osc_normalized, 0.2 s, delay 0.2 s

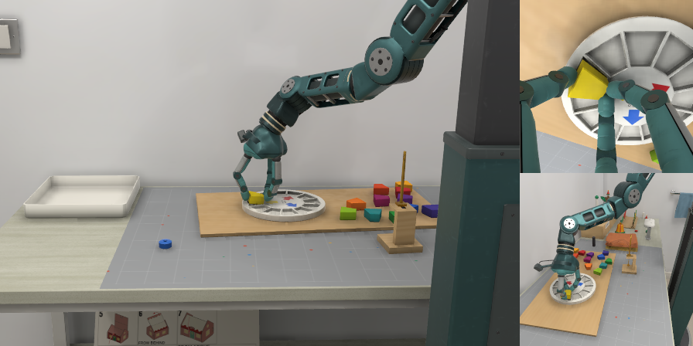R 396 367 45, 0 0 -100, 9 -100 0, 24, tips 0 -43 153, 8 5 153, -8 5 153. Base. Camera -1004 432 497, 96 -4 -28, -3 -100 1

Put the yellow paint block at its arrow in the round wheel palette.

[0.000, 0.000, 0.000, 0.000, 0.000, 0.000, 0.87, 0.000, 0.000, 0.000, 0.000, 0.000, 0.000, 0.000, 0.000, 0.000, 0.000, 0.000, 0.000]
